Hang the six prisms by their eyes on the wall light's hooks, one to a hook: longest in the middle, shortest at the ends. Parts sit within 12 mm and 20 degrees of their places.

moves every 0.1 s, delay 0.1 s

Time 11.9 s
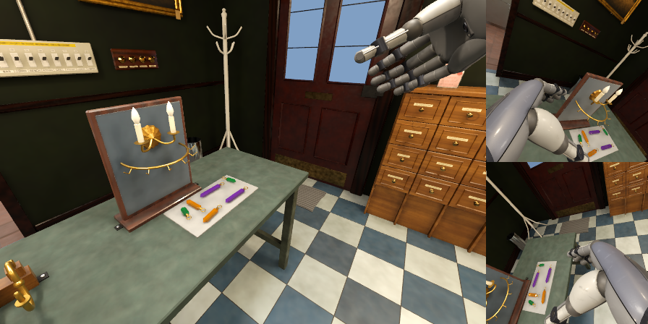C527 R548502334429554545564523574096t515488623i521606624m504606625r487607622l472604602e619530279 L401525310558539571576504436096t515512623i521394624m504394625r487393622l472396602e364580237

hold
R500497500 L500497500
R500490500e500490500 L500490500e500490500
R500482499e501482500 L500482500e501483501
R500479499e501479499 L500479499e501480501
R500482500e501481499 L500482499e501483501
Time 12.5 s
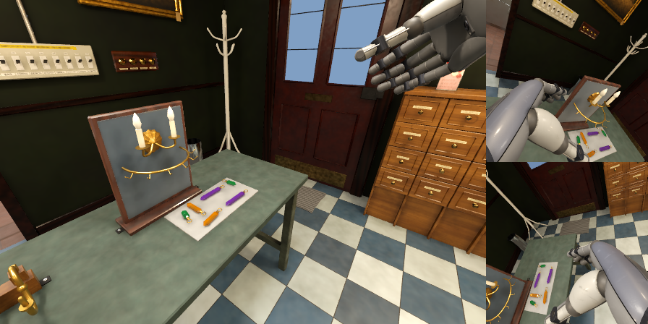C527 R548502334429554545564523574096t515488623i521606624m504606625r487607622l472604602e619531280 L401525310558539571576504436096t515512623i521394624m504394625r487393622l472396602e364581236

R500488500e501487500 L500488500e500488500
Le500495499
hold
hold
hold
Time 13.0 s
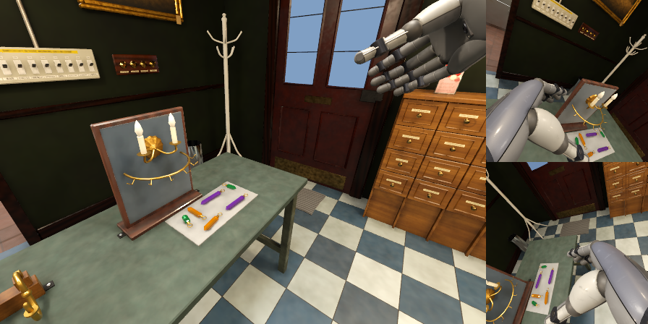C527 R548502334429554545564523574096t515488623i521606624m504606625r487607622l472604602e619530279 L401525310558539571576504436096t515512623i521394624m504394625r487393622l472396602e364580236

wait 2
Li499500500m500513500r500505501
Li496500500m500539491r500528499l501515506
Li495500500m501556468r501560478l505546502
Li495500500m502546454r502559452l507563477
Lm502523460r504534448l506547454
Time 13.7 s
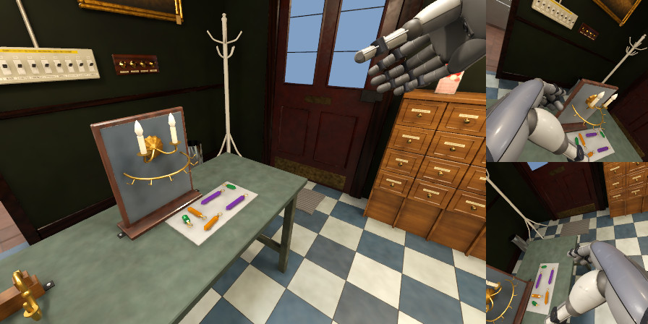C527 R548502334429554545564523574096t515488623i521606624m504606625r487607622l472604602e619530279 L401525310558539571576504436083t515512623i518394624m504434615r486426619l473415609e364580236

Lm501506479r502508467l504519458
Li500499500l500500480
Lm500500498r500499497l500498494
Lr500500498l500499497
Ri499500500m500490500r500497501 Lr500500499
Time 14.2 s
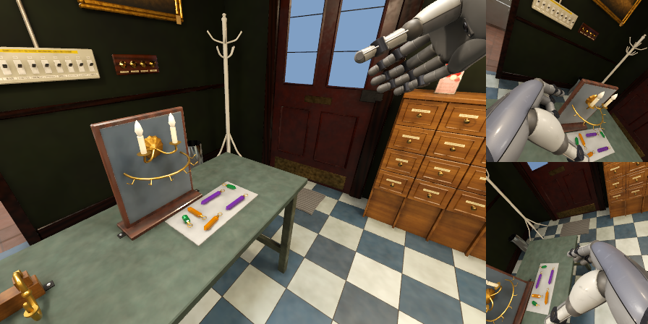C527 R548502334429554545564523574096t515488623i521606624m504606625r487607622l472604602e619530279 L401525310558539571576504436072t515512623i515395624m506456575r490460567l478461562e364580236

Ri497500500m500466493r500476499l501488505
Ri495500500m501445471r501442481l505457504
Ri495500500m502451457r502440455l507437480
Rm502473461r502462451l505450456
Rm501492480l503478458
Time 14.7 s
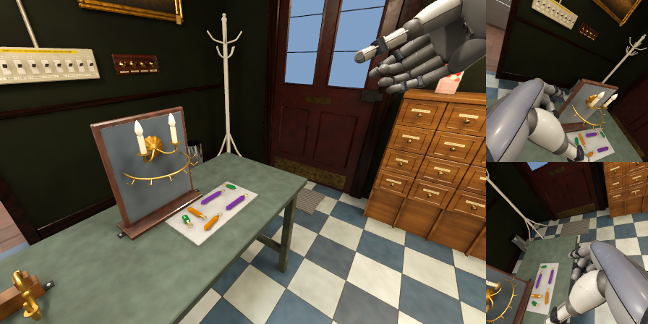C527 R548502334429554545564523574075t515488623i517605624m505552599r488550603l476560605e619530279 L401525310558539571576504436072t515512623i515395624m506456574r490460566l478461560e364580236

Rm501497492r501499488
Rm500500495
Rr501500498l501500498 L501501501500501500500t500495501i500505501
Rr500500498l500500498 L506504502501503502500t500488501i500512501
Rr500500498l500500498 L511508504502506504500t500488501i500512501
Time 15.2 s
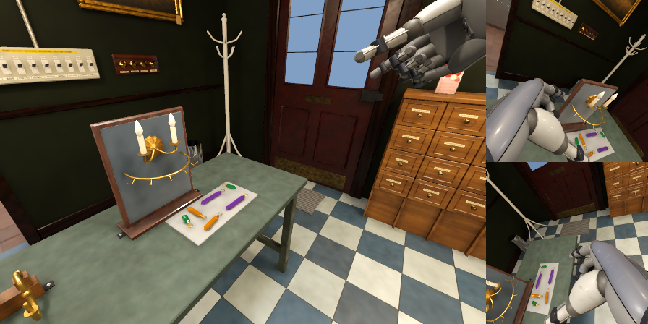C527 R548502334429554545564523574072t515488623i515605624m506544575r490540570l479538563e619530280 L402526310559539571576504435070t515511623i515397625m506456574r490460566l478461560e364580236

Rr500500498l500500498 L516511507503510506500t500487500i500508499
Rr500500498 L520515509504513507500t500488500i500509499
Rl500501499 L524518510506515509500t500487500i500511500
Rr500501499 L528521511506516510500t500487500i500513500
L529521512506517510500t500489500i500512500
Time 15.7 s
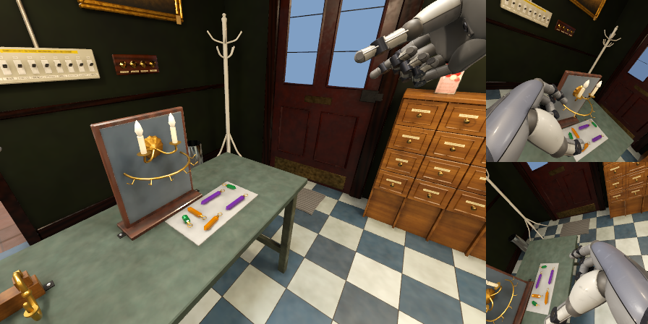C527 R548502334429554545564523574072t515488623i515605624m506544575r490540567l479539560e619530280 L413534315568543559557519420037t515489624i515417625m506456574r490460566l478461560e369592242

L529521512506517510500t500491500i500505500
L529522511507517509500t500499500i500505500
L529522511507517509500t500498500
L529522511506516510500t500501500i500502500
L528521511506516510500t501491498i501509498m500500498r500500499l501500499e512514511
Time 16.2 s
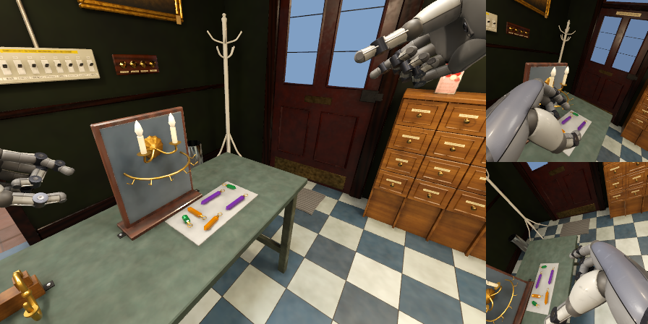C527 R548502334429554545564523574072t515488623i515605624m506544575r490540566l479539560e619530280 L428545320575549543528536411024t515481624i515427625m506456574r490460566l478461560e374601245

L529521510507516509500t500498500i500501500m500501500r499500500l501500500e513514512
L529522510507515509500t500493499i500507499m500500499r500500499l500500499e512512512
L528521510507515509500t499502501i499498501m500500501r500500501l500501500
L526519510507514508500i499497501
L522516508506511507500
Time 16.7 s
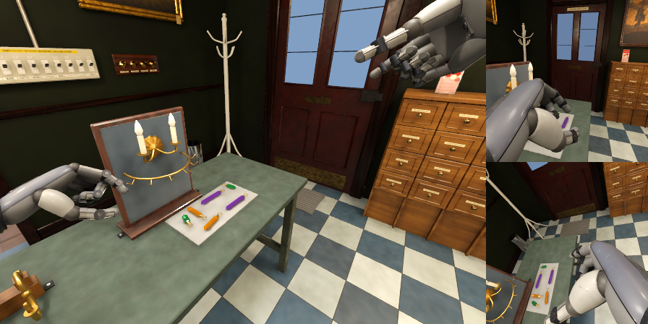C527 R548502334429554545564523574072t515488623i515605624m506544575r490540566l479539560e619530279 L446558326576560526490550414016t515475624i515432625m506457573r490460566l479461559e382608253

L517513505504509505500i500498500
L512509504503507504500
L508506503502504502500
L504502501501502501500
hold
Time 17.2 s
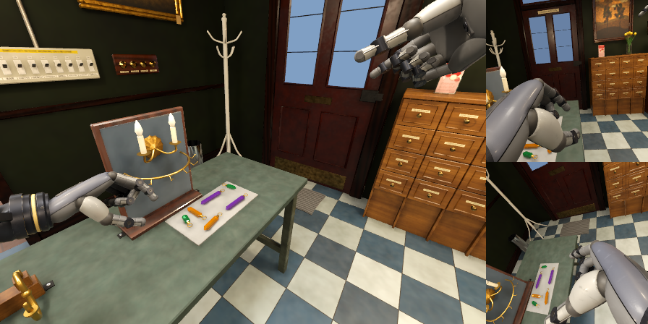C527 R548502334429554545564523574072t515488623i515605624m506544575r490540566l479539560e619530279 L453564328574564520475554420020t515477624i515429625m506457574r490460566l479461560e385610257

hold
hold
B500500497
B500500488
B500500475
R502500500 B500500462
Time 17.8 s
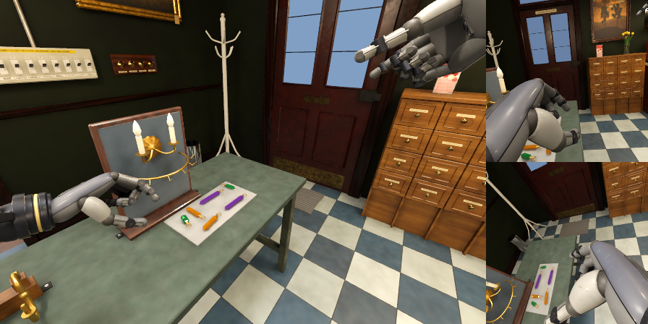C527 R548502334429554545564523574072t515488623i515605624m506544575r490540566l479539560e619530279 L453564328574564519474554420020t515477625i515429625m506457574r490460566l479461560e385610257

L502500500 B500500452
R502500499 L502500500 B500500443
R501499499 B500500436
R501499499 B500500431
B500500427
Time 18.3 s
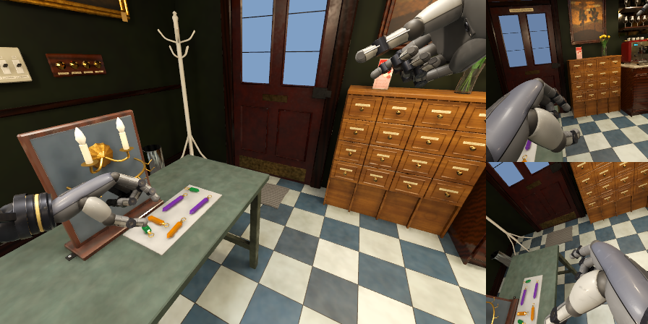C527 R549502334429554545564523574072t515488623i515605624m506544575r490540566l479539560e619530279 L454564328574564519474554420020t515477625i515429625m506457574r490460566l479461560e385610257

L501500500 B500500425
B500500425
B500500427
B500500431
B500500438
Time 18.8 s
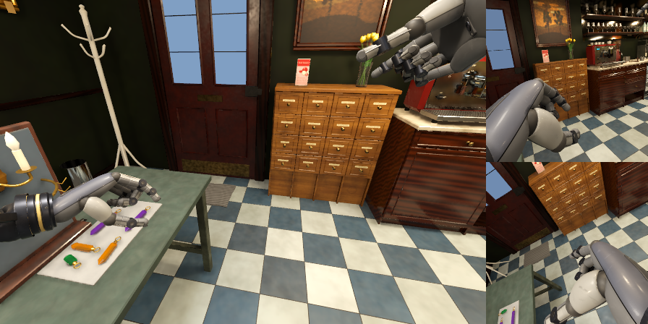C527 R549502334428554545564523574072t515488623i515605624m506544575r490540566l479539560e619530279 L454564328574564519474554420020t515477625i515429625m506457574r490460566l479461560e385610257

B500500447
B500500456
R498500500 L498500499 B500500466
B500500478
B500500490
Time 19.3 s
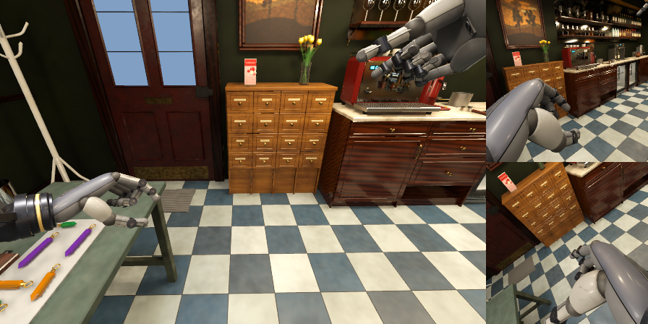C527 R549502334428554545564523574072t515488623i515605624m506544575r490540566l479539560e619530279 L454564328574564519474554420020t515477625i515429625m506457574r490460566l479461560e385610257

R498500501 B506500496
L499500500 B518500492
B532500484
B544499476
R502502505 B553499471
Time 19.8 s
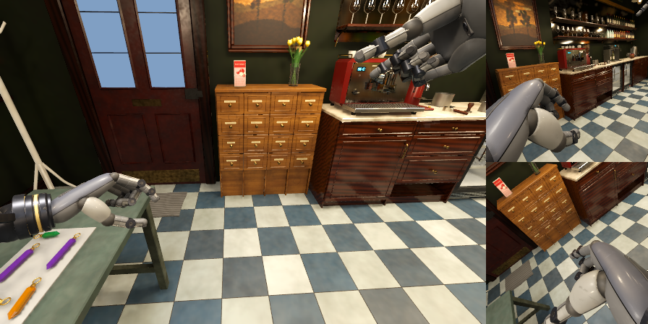C527 R548502335429554545564523574072t515488623i515605624m506544575r490540566l479539560e620530282 L453564328574564520474555420020t515477625i515429625m506457574r490460566l479461560e385610262

B557498470
B557498470
B554499473
B547499478
B536499481
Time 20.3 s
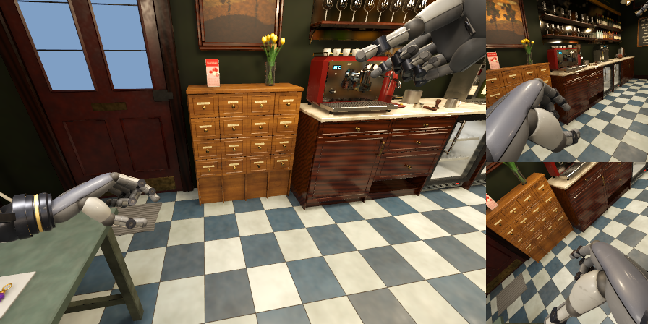C527 R549502334429554545564523574072t515488623i515605624m506544575r490540566l479539560e619530279 L453564328574564519474554420020t515477625i515429625m506457574r490460566l479461560e385610257

R499499497 B522499487
hold
B501500505
B501500512
B504500519
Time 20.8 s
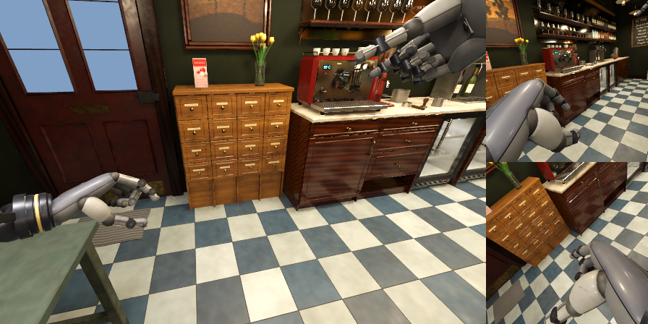C527 R548502334428553545563523574072t515488623i515605624m506544575r490540566l479539560e618530281 L453564328574564519474554420020t515477625i515429625m506457574r490460566l479461560e384610257

B505500525
L499501502 B507500532
B508500539
R498499499 L498499498 B510500545
B511500551
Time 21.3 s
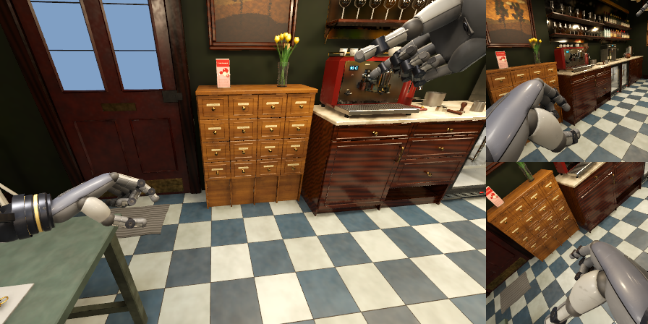C527 R548502334428554545564523574072t515488623i515605624m506544575r490540566l479539560e619530280 L453564328574564519474554420020t515477625i515429625m506457574r490460566l479461560e385610257

B512500556
B513500561
L500500499500499500500 B514501566
L499500499 B514501571
B515501574
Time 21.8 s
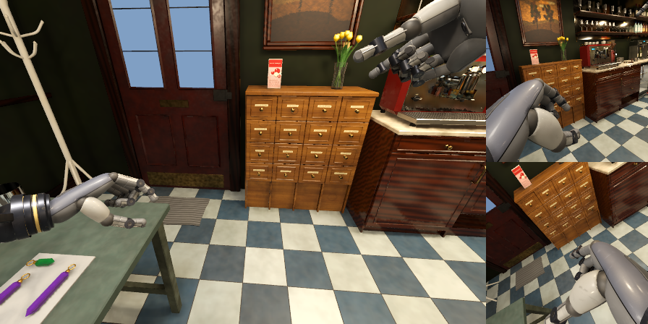C527 R548502335428554545564523574072t515488623i515605624m506544575r490540566l479539560e617530284 L453564328574564520474554420020t515477625i515429625m506457574r490460566l479461560e383610254

B516501577
B517501580
R499500500 B518501582
B518501583
B517501584
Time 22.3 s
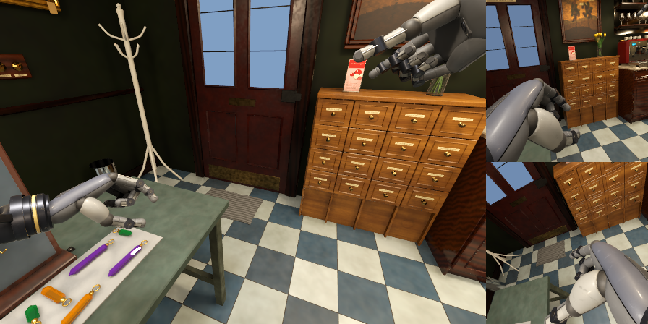C527 R548502335428554545564523574072t515488623i515605624m506544575r490540566l479539560e619530280 L453564328574564520475554420020t515477625i515429625m506457574r490460566l479461560e384610256

B517501584
B518502584
B518502583
B517502580
B516501576
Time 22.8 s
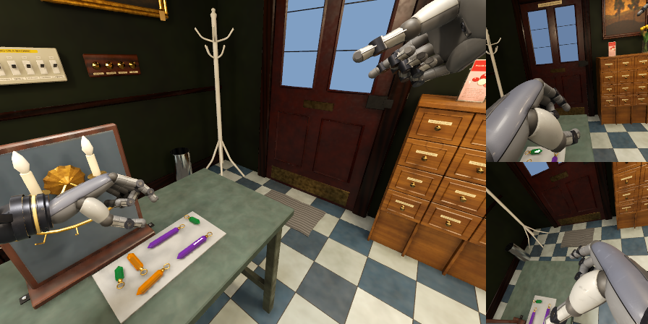C527 R548502335428554545564523574072t515488623i515605624m506544575r490540566l479539560e619530280 L453564328574564520475554420020t515477625i515429625m506457574r490460566l479461560e384610256

B515501573
B515501570
B514501566
B513501560
B512501555
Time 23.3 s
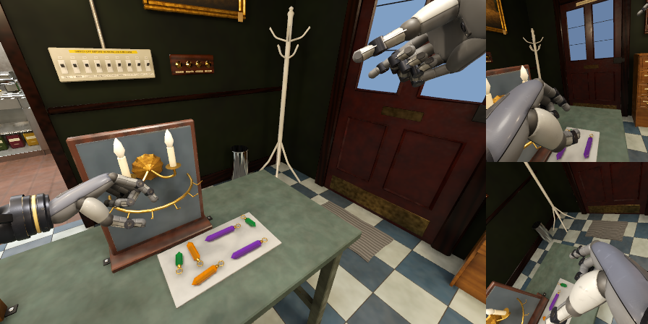C527 R548502335429554545564523574072t515488623i515605624m506544575r490540566l479539560e619530280 L453564328574564520475554420020t515477625i515429625m506457574r490460566l479461560e384610256

R501499498 L501499499 B511501550
B509501544
B508501537
R501500499 B507501530
L501500500 B505501524
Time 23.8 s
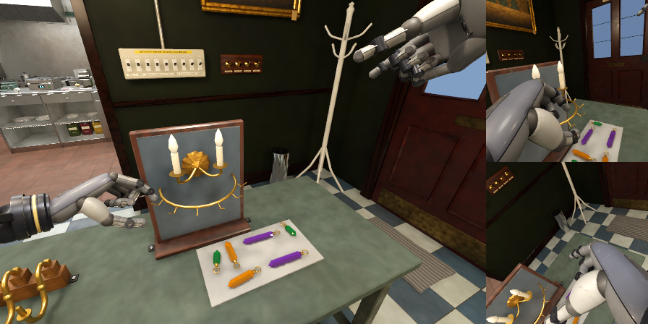C527 R548502334429554545564523574072t515488623i515605624m506544575r490540566l479539560e619530280 L453564328574564520475554420020t515477625i515429625m506457574r490460566l479461560e385610256

B503501517
R502500499 L501499500500501500500 B502501511
hold
L501500500
hold
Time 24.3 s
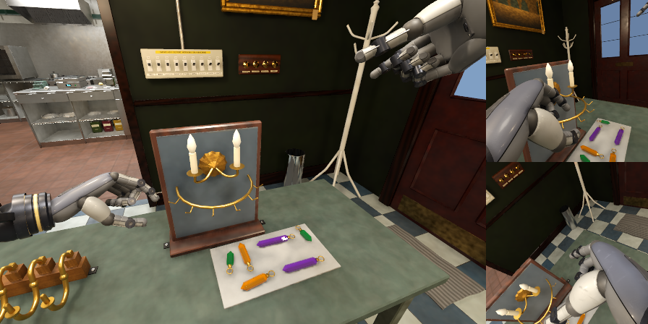C527 R548502334429554545564523574072t515488623i515605624m506544575r490540566l479539560e619530279 L453564328574564519474554420020t515477625i515429625m506457574r490460566l479461560e385610257

hold
hold
B500500500
hold
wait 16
L506509501503501505500
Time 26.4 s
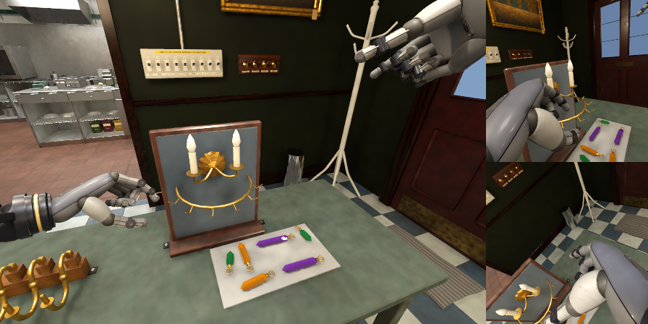C527 R548502334429554545564523574072t515488623i515605624m506544575r490540566l479539560e619530280 L453564328574564519474554420020t515477625i515429625m506457574r490460566l479461560e385610257

L512520503506502511500
L518531504510504516500
L523539505513505520500
L528547507515506524500
L531554509518508527500
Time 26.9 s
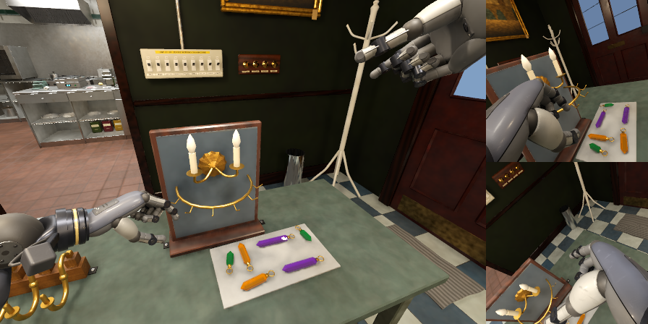C527 R548502334429554545564523574072t515488623i515605624m506544575r490540566l479539560e619530280 L462580331555579527453557432020t515477625i515429625m506457574r490460566l479461560e386612257

L532557511519509528500
L531557513520510528500
L530556517521513528500
L529553522520514528500
L527547529519515527500
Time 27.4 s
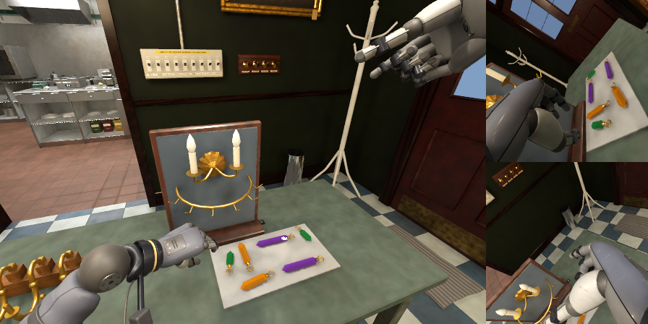C527 R548502334429554545564523574072t515488623i515605624m506544575r490540566l479539560e619530280 L479615341516583554412537469020t515477625i515429625m506457574r490460566l479461560e396618262

L525540534517515526500
L520530534513514522500e522495529
L516520531509511518500e520492527
L511512524505508513500e514491522
L507507516503506508500
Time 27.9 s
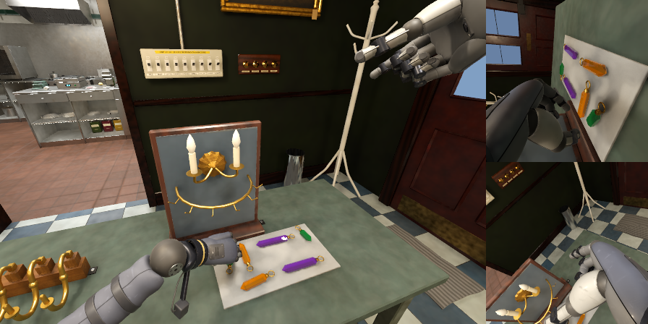C527 R548502334429554545564523574072t515488623i515605624m506544575r490540566l479539560e619530279 L489629357500572569400505495020t515477625i515429625m506457574r490460566l479461560e405616274

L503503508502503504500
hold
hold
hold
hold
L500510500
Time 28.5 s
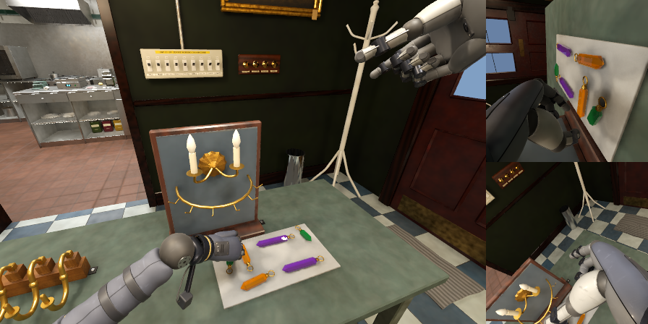C527 R548502334429554545564523574072t515488623i515605624m506544575r490540566l479539560e619530280 L490630360499571571400500499020t515477625i515429625m506457574r490460566l479461560e408613279

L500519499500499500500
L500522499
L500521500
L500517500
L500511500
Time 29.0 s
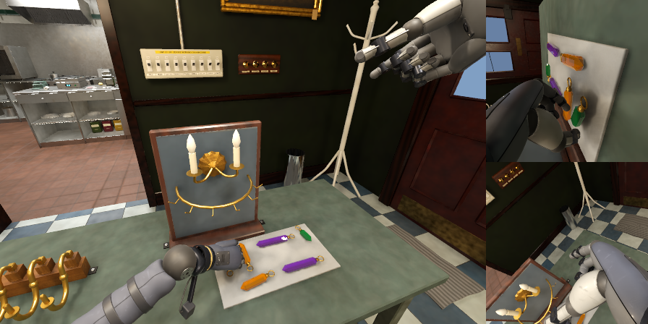C527 R548502334429554545564523574072t515488623i515605624m506544575r490540566l479539560e619530280 L490640360499571571400500499020t515477625i515429625m506457574r490460566l479461560e408616276

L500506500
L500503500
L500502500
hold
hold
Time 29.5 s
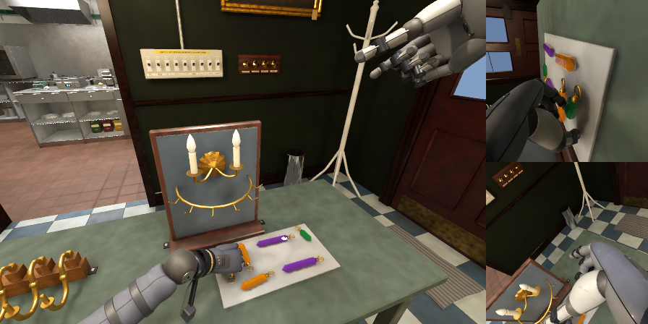C527 R548502334429554545564523574072t515488623i515605624m506544575r490540566l479539560e619530280 L490643360499570571400500499020t515477624i515429625m506457574r490460566l479461560e409617275

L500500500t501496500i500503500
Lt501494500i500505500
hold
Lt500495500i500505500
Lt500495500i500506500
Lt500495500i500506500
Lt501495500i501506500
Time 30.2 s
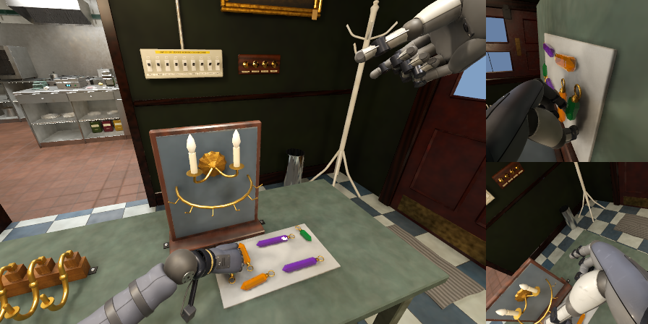C527 R548502334429554545564523574072t515488623i515605624m506544575r490540566l479539560e619530280 L490643360499571571400500499011t515471625i515434626m506457574r490460566l479461560e409617275

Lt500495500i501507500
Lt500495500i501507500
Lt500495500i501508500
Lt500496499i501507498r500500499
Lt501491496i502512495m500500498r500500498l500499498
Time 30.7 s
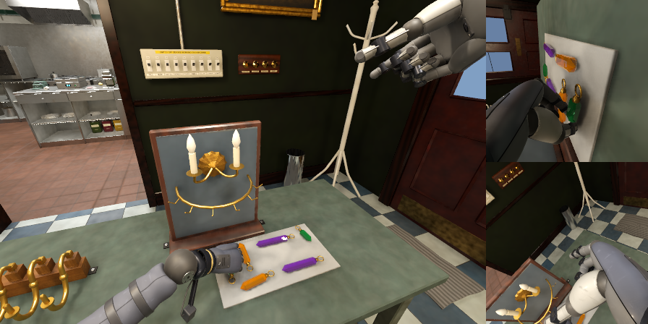C527 R548502334429554545564523574072t515488623i515605624m506544575r490540566l479539560e619530280 L490643360499570571400500499001t515465625i515440627m506457574r490460566l479461560e409617275

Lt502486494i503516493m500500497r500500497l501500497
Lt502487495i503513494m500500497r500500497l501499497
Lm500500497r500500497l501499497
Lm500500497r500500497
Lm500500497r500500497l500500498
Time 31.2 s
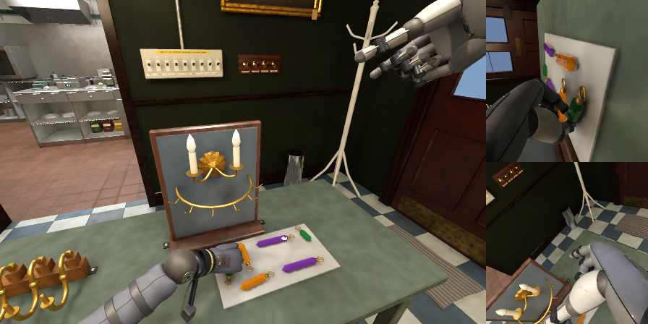C527 R548502334429554545564523574072t515488623i515605624m506544575r490540566l479539560e619530280 L490643360499570571400500499000t515460623i518447624m506456570r490460562l479460556e409617275

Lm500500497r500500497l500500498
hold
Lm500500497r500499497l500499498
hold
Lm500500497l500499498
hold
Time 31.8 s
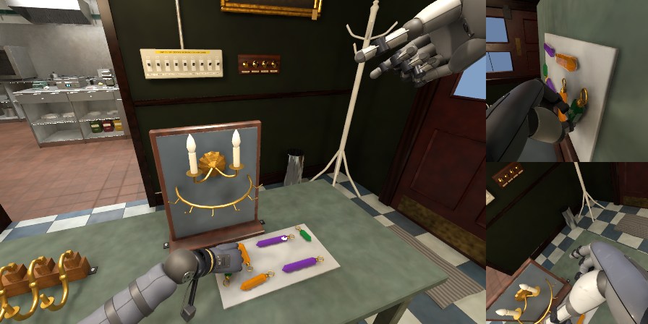C527 R548502334429554545564523574072t515488623i515605624m506544575r490540566l479539560e619530280 L490642360499570571400500499000t515459623i518447624m506456564r490459557l478459552e409617275

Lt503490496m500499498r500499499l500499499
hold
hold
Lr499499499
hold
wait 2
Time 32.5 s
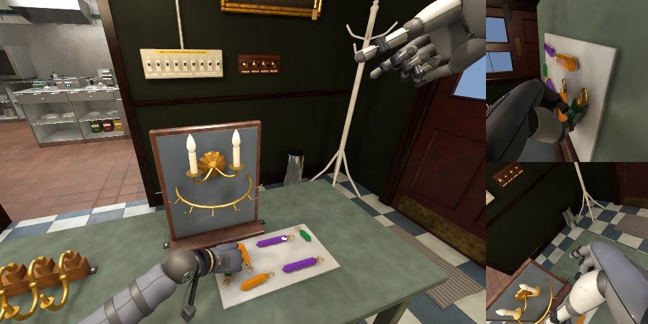C527 R548502334429554545564523574072t515488623i515605624m506544575r490540566l479539560e619530280 L490642360499570571400500499000t515459622i518447624m506455563r490458556l478458551e409617275

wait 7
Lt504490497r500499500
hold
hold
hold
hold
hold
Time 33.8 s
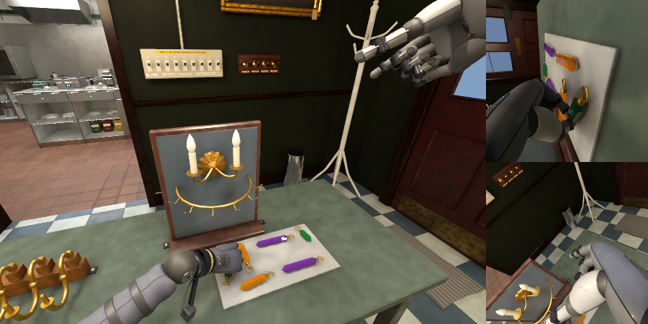C527 R548502334429554545564523574072t515488623i515605624m506544575r490540566l479539560e619530280 L490642360499570571400500499000t516458623i518448624m506455563r490457556l478458551e409617275

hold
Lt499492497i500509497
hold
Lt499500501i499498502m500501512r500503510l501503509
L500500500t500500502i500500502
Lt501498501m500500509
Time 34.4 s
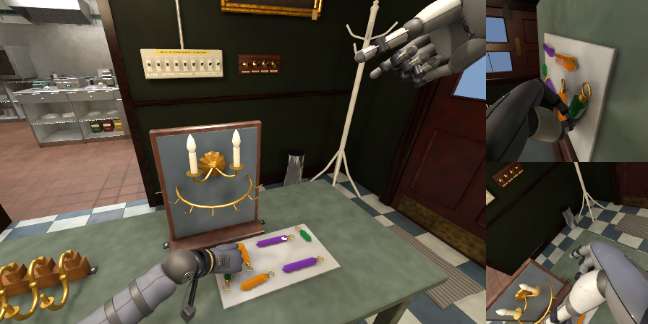C527 R548502334429554545564523574072t515488623i515605624m506544575r490540566l479539560e619530280 L490643360499571571400500499000t514459623i517449624m506456565r490458558l478459553e409617275

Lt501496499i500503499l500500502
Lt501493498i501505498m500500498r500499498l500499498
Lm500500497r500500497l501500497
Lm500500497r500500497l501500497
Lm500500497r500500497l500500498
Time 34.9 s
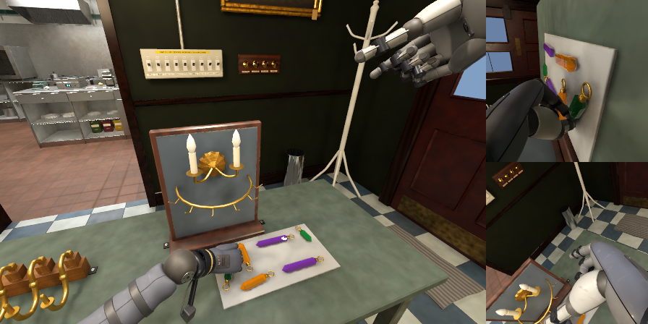C527 R548502334429554545564523574072t515488623i515605624m506544575r490540566l479539560e619530280 L490643360499570571400500499000t514459625i517448625m506456572r490460563l479461557e409617275

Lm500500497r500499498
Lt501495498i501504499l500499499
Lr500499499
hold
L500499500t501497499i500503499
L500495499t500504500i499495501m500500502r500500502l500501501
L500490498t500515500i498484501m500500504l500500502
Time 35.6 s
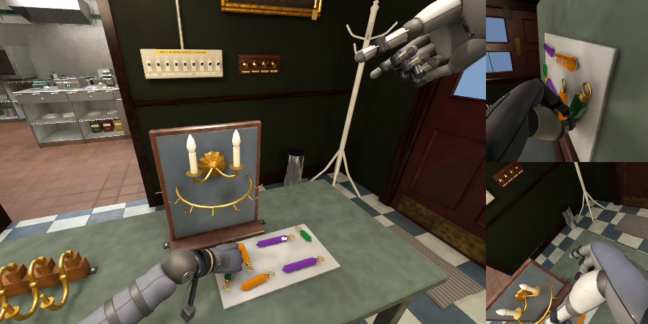C527 R548502334429554545564523574072t515488623i515605624m506544575r490540566l479539560e619530280 L490642360499571571400500499000t514459624i517448626m506456568r490459561l479460555e409617275

L499486495500502499500t500519500i498480500m500500505r500499503l500500503
L499486490500503500500m500500504r500500502l500500502
L499488486500504500500t500507500r500500502
L499490484500505500500l500500501
L499493485500505500500r500501501l501500501
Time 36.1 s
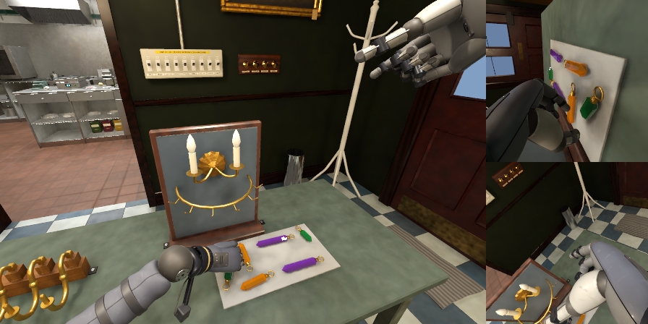C527 R548502334429554545564523574072t515488623i515605624m506544575r490540566l479539560e619530280 L490636355503571571400500504021t514478624i515428626m506456574r490459565l478460558e404615274

L499497489500503500500r500501501
L499499494l501501501
L500500498499501500500
hold
L500500501500500500500
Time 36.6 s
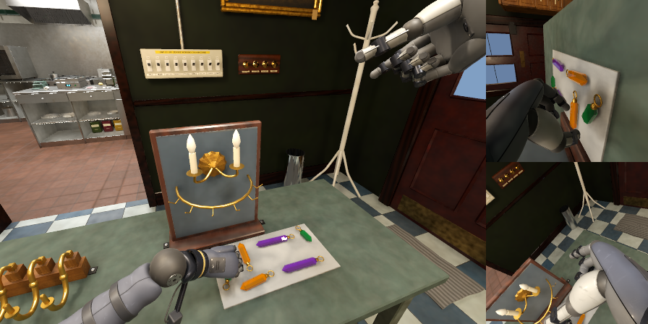C527 R548502334429554545564523574072t515488623i515605624m506544575r490540566l479539560e619530280 L490634351506571570400500508021t515478625i515428626m506456574r490460566l479461560e402614273

hold
hold
hold
L500499500
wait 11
L500502497500501500500
L500505493500502500500
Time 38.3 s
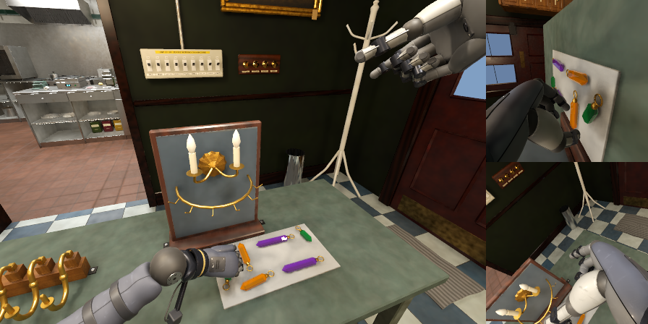C527 R548502334429554545564523574072t515488623i515605624m506544575r490540566l479539560e619530280 L490634351506571570400500508021t515478625i515428626m506456574r490460566l479461560e402614274

L500507493500502500500
L500509495500502500500
L500511498
L500513500
L500512500
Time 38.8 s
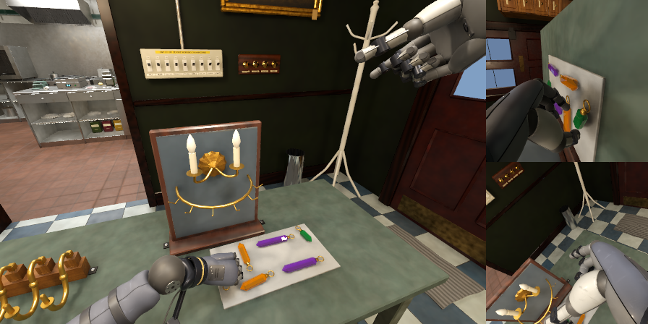C527 R548502334429554545564523574072t515488623i515605624m506544575r490540566l479539560e619530280 L490640348508571570401500511021t515478625i515428626m506456574r490460566l479461560e401615271

L500510499
L500507499
L500504500
hold
hold
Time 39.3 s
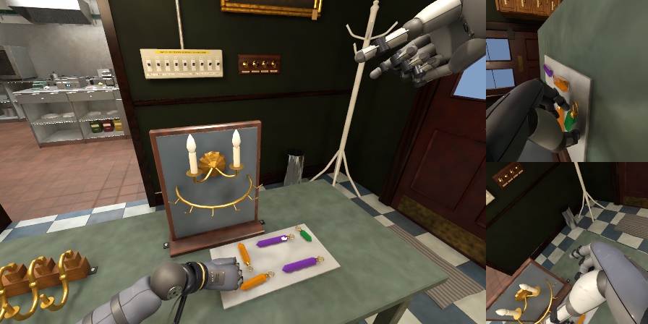C527 R548502334429554545564523574072t515488623i515605624m506544575r490540566l479539560e619530280 L490643348508571570401500511021t514478625i515428626m506456574r490460566l479461560e401616270

Lt501499500i500501500
hold
Lt501495500i500505500
Lt501494500i500506500
L500500500i501507500
Lt501495500i501508500
Lt501495500i501508500
Lt501495500i501508499
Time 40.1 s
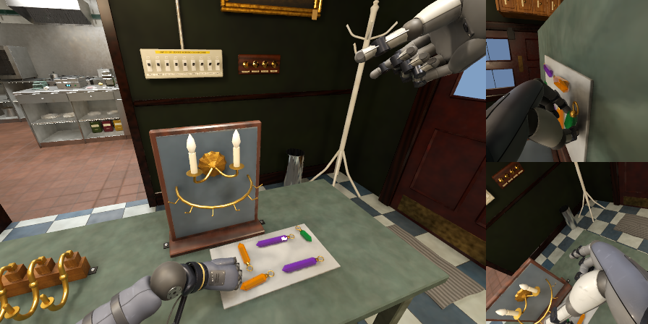C527 R548502334429554545564523574072t515488623i515605624m506544575r490540566l479539560e619530280 L490643348508571570401500511012t515472625i515434626m506456574r490460566l479461560e401616270

Lt500498500i501509499
Lt500494498i501509497m500500499l500500499
Lt501488496i502514495m500500497r500500497l500500498
Lt502482494i503518493l501500497
Li503517494m500500497r500500497
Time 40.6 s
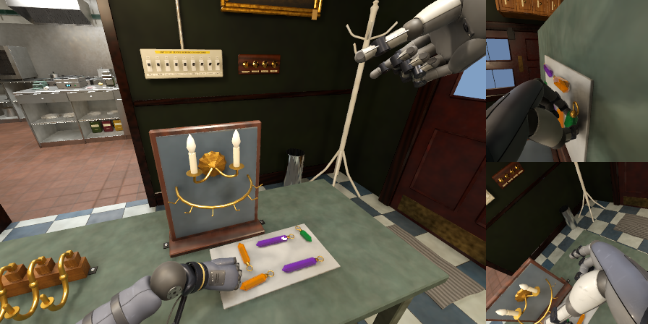C527 R548502334429554545564523574072t515488623i515605624m506544575r490540566l479539560e619530280 L490643348508571570401500511008t515471624i515439626m506456572r490460564l479461558e401616270

Lm500500497r500500497l501500497
Lt502484495m500500497r500500497
Lm500500497r500500497l500500498
Lm500500497r500500497l500500498
hold
Lm500500497r500499498l500499498
